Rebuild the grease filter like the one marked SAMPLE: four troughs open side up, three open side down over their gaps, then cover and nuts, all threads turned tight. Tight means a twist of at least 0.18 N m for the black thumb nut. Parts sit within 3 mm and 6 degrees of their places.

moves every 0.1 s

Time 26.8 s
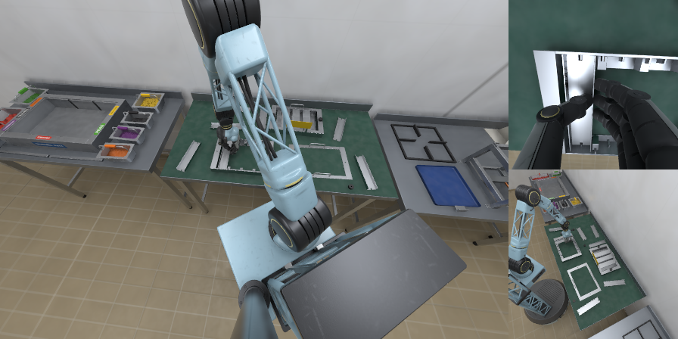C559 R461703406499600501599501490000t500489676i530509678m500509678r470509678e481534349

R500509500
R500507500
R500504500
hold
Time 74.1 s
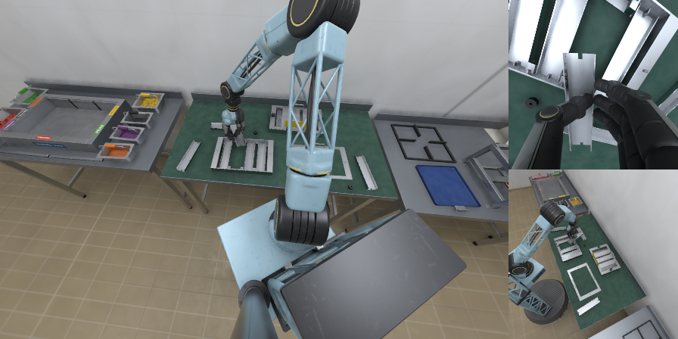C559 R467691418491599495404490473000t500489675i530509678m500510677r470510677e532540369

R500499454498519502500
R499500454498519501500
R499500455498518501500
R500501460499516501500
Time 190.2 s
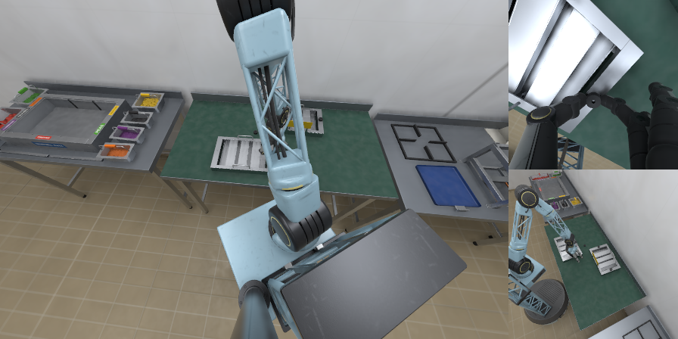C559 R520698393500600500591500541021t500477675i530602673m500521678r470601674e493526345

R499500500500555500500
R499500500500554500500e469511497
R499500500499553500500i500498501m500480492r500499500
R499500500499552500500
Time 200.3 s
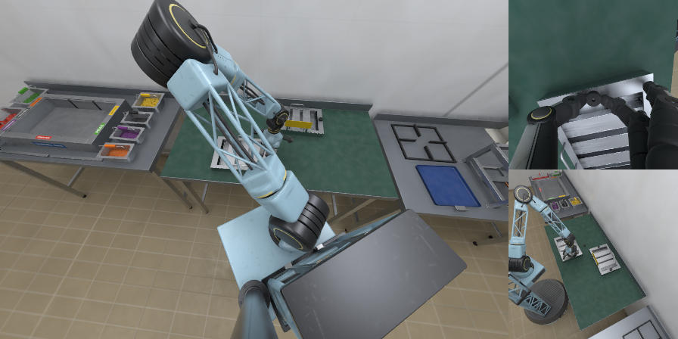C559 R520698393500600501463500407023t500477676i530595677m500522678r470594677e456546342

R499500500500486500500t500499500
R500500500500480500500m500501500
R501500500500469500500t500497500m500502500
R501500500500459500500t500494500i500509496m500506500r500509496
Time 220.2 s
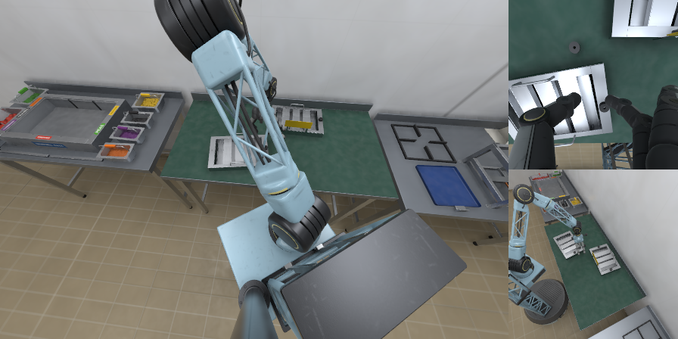C559 R507683419500600500599500486042t500466676i530619662m500532678r470623659e474534342

R492500514500480500500
R492501515500480501500
R493502515500479501500
R493503514501479501500
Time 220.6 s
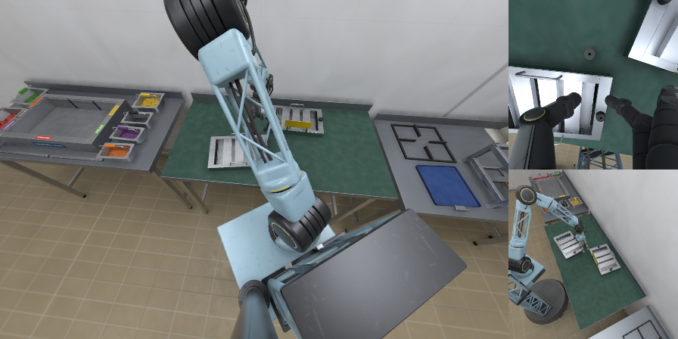C559 R504684425500600500599500515042t500466676i530619662m500532678r470623659e476534345

R492503514501480500500
R492504514500480500500
R492505514500480500500e502506509
R494506513500480500500e503506510
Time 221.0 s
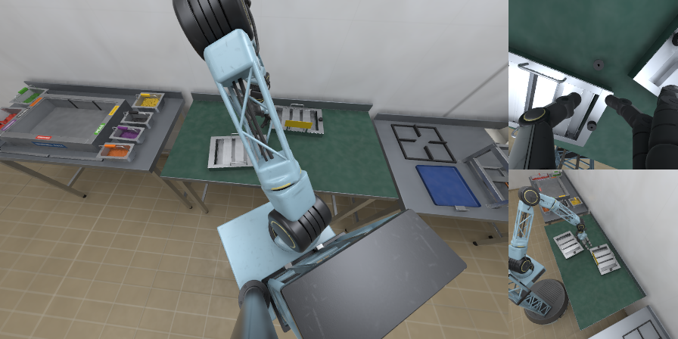C559 R501685431500600500591500542042t500466676i530619662m500532678r470623659e478536349

R493507512501480501500e504506510
R493507513501480501500e506505511
R494508513500480500500
R494508512500480500500
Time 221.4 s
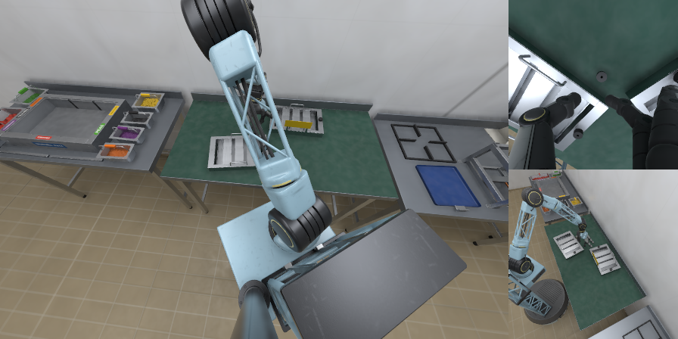C559 R498688436500600500575500566042t500466676i530619662m500532678r470623659e480539354

R494510511500480500500
R494510511501480501500
R494510512501480501500
R494509511500480500500
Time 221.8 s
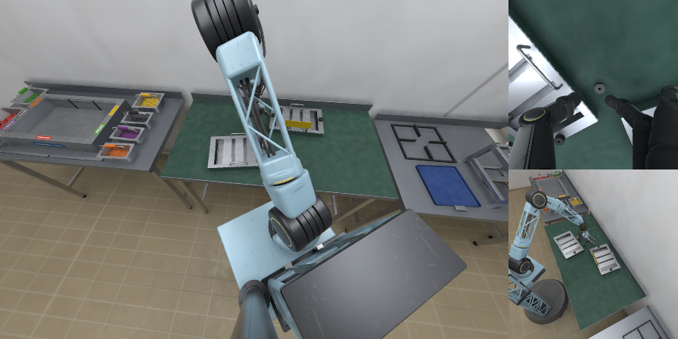C559 R496692441500600500554500584042t500466676i530619662m500532678r470623659e482542358

R495508509500483500500
R495508508500486500500
R496508509501491501500
R496508509
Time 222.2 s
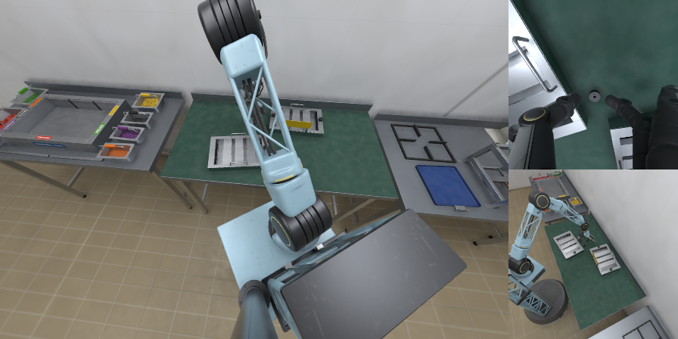C559 R494695444500600500539500592042t500466676i530619662m500532678r470623659e484544362

R496507507500499500500
R497504505
hold
hold
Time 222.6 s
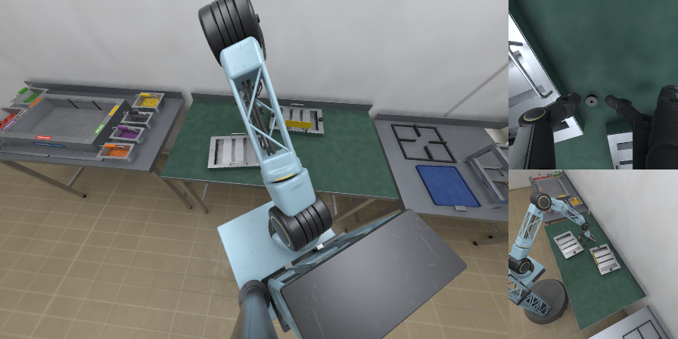C559 R493697446500600500538500593042t500466676i530619662m500532678r470623659e483547364

hold
hold
hold
R506505497
R512511494
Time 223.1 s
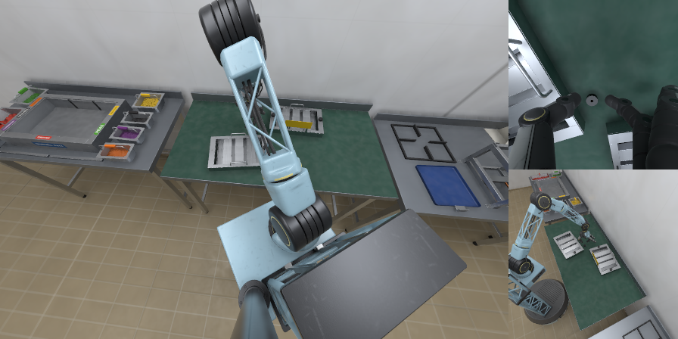C559 R495698445500600500538500593042t500466676i530619662m500532678r470623659e484547364

R516516492
R514516493
R509516494
R503515497
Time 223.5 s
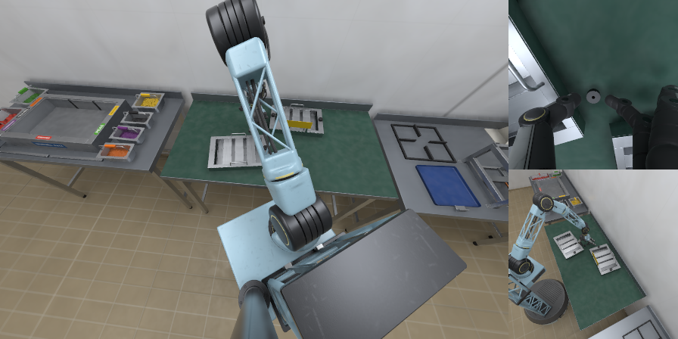C559 R499705443500600500538500592041t500467675i530619662m500532678r470623659e486548367

R501512500
R501511499
R501508498t500496501
Rt500495501
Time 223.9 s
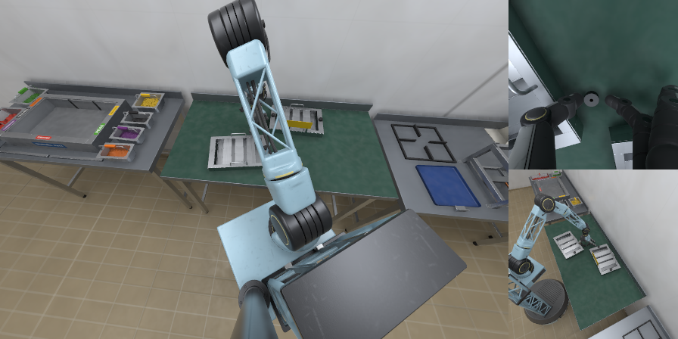C559 R499707444500600499538501592038t500470675i530619662m500532678r470623659e486550369

Rt500494502
Rt500493502
Rt500492502
R499504496t500492502
Rt500492502
Rt500492501
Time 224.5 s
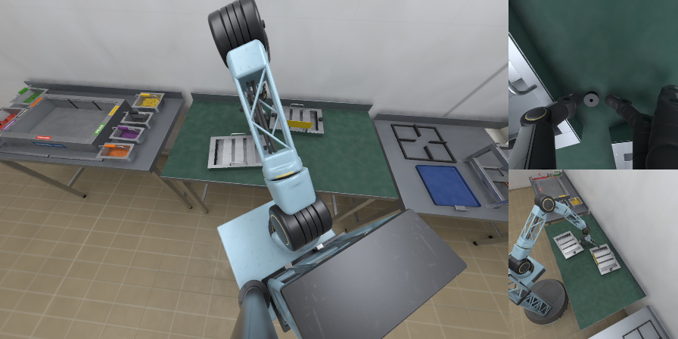C559 R499707444499600498539502592040t500469676i530619662m500532678r470623659e486551369

Rt500492501
R499502496t500502500m500497500r500502498
R498500495t500507500m500493500
R498499495t500510500m500490500
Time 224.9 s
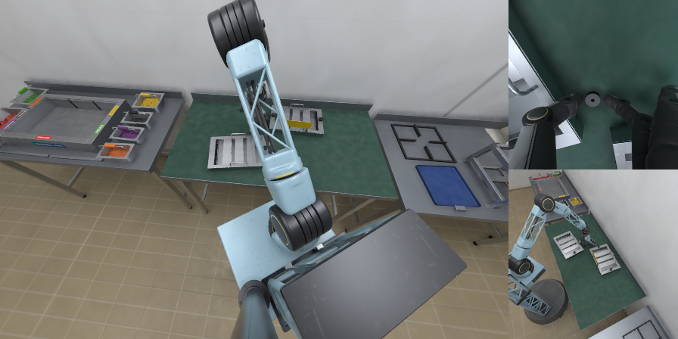C559 R499707443500600499538501592032t500473676i530619662m500527678r470622660e486550369

Rt500504500m500495500
Rt500504500m500495500
Rt500501500m500497499
Rt500504499i500504497m500492498r500501499
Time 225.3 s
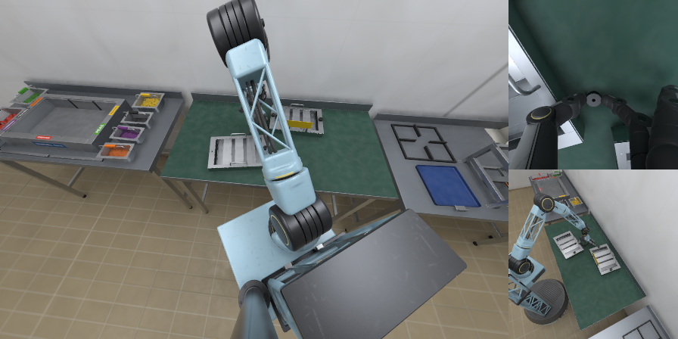C559 R499707442500600499538501592024t500476676i530619662m500523678r470622660e486550368

Rt500506498i500499501m500489496r500496503
Rt500504499i500495504m500494498r500493506
Rt500503499m500496499
R500499500i500495504r500498501
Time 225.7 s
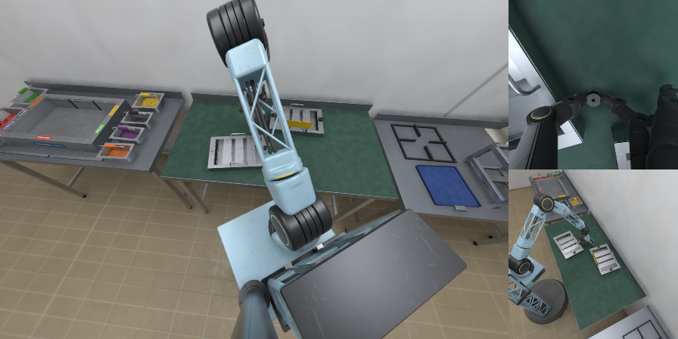C559 R499707442500600500538500593023t500476676i530615665m500522678r470614666e486550368

R500497500
R500493500r500499500
R500489500t500504499m500494498r500496503
R501484500r500494504
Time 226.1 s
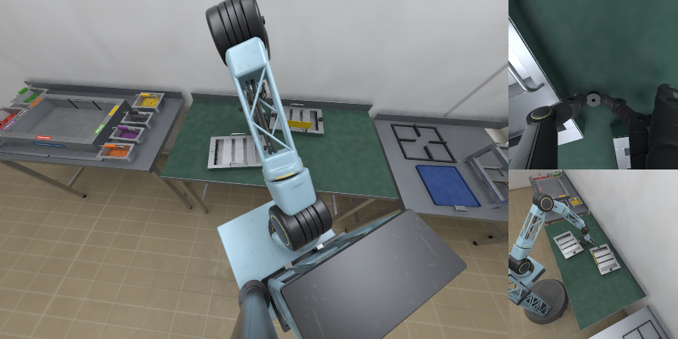C559 R499704442500600500538500593023t500477676i530613666m500522678r470611668e486548367

R501480500
R500481500r500498501
R500489500r500498501
hold
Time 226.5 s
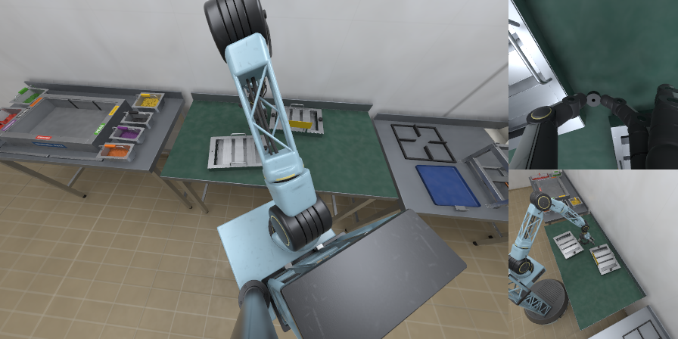C559 R499698443500600500538500593023t500477676i530613666m500522678r470607670e487544364

hold
hold
hold
R494493495500496500500
R488485490500492500500
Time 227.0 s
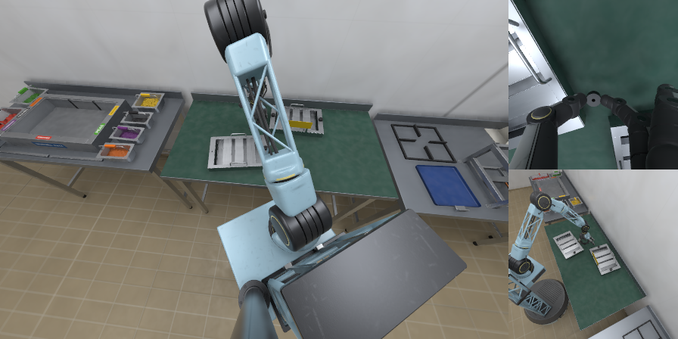C559 R499698442500600500538500593023t500477676i530613666m500522678r470606671e487544363

R480475484501488500500
R475471480500485500500e495478472
R469471475500482500500e494477468
R463475470500480500500r500498501
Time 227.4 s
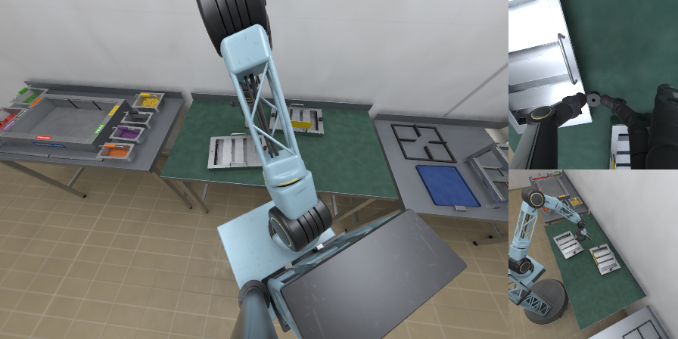C559 R489687435500600501517499598023t500477676i530613666m500522678r470606671e485535353

R459482466500479500500t500505498i500499501m500493498r500496502
R457489465499480500500t500506498i500497502m500491497r500495503
R457496464499480499500t500507498i500496502m500490497r500494503
R456499465499480500500t500508497i500497502m500488496r500494503
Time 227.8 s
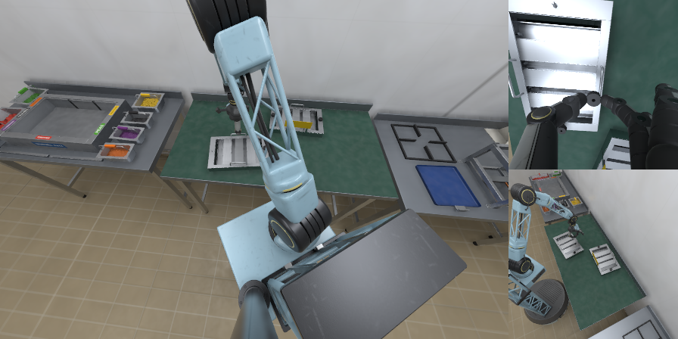C559 R472681421500600501489499599022t500477675i530610669m500522678r470601673e483528341

R456503465499480500500i500495503m500487496r500495502
R458507466499480500500i500493504r500496502
R463514469500482500500i500495503
R469516475500485501500i500495502r500498501
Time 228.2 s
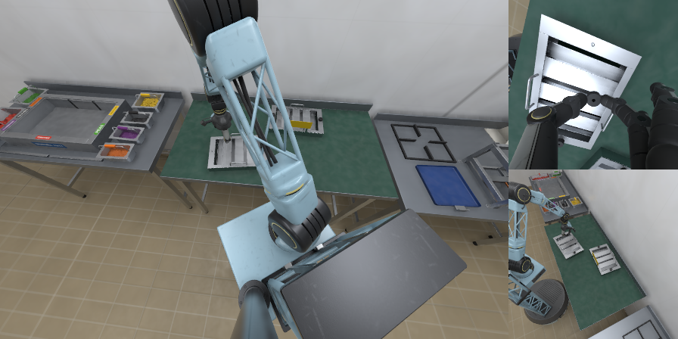C559 R455684408500600501462500593021t500478675i530604672m500522678r470596676e479527336

R478516482500490501500i500496502
R485513488500495500500
R491509492500498500500t500506498i500495502m500489496
R494506495t500504499i500496502m500493498
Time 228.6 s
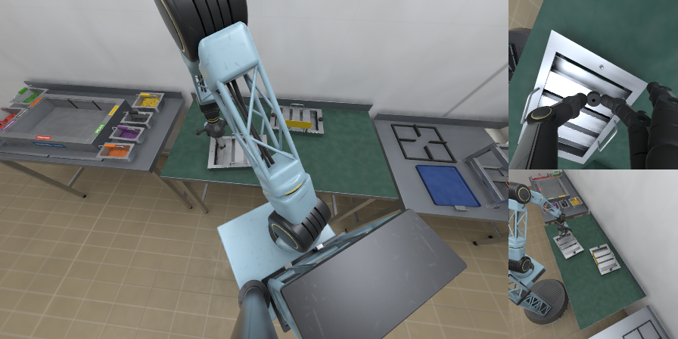C559 R448690402501600501453500588021t500478675i530599674m500522678r470595676e475529336

Rt500503499i500499500m500495498r500504498
Ri500504498r500506497
Ri500506497r500507496
Rr500506497
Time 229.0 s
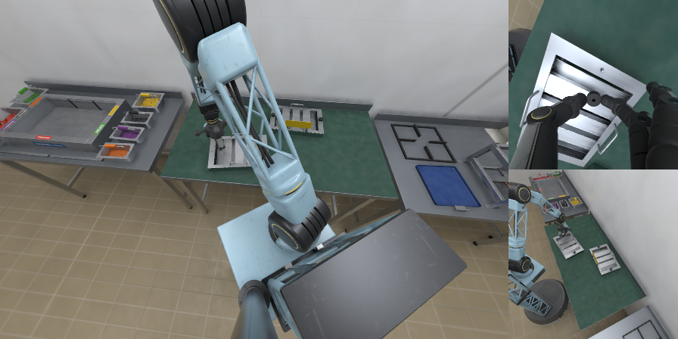C559 R447691401500600501453500589022t500477675i530599674m500523678r470599674e474529336

Ri500504498
hold
hold
R495494500
R489490500
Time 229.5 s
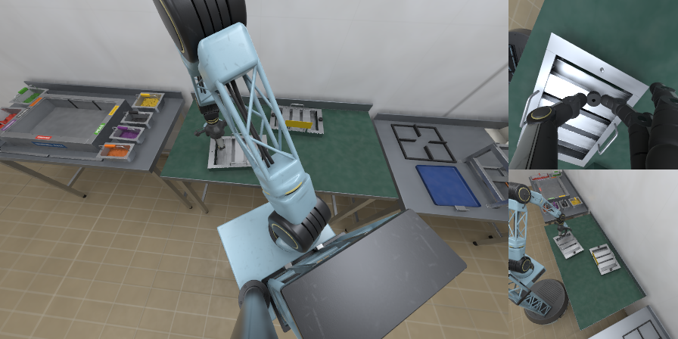C559 R447690401500600500454500589022t500477675i530604672m500523678r470604672e474529336

R484493500
R484502500
R488507500
R492506500
